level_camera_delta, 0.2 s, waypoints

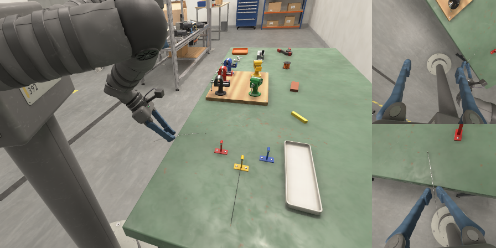R -89 446 600, 56 83 0, 0 0 -100, 14. L -120 168 861, 0 100 0, 37 0 -93, 124. Camera 449, -4 55 83, 100 7 0

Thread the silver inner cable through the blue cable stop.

R500501500500500500486 L500500499500500500500
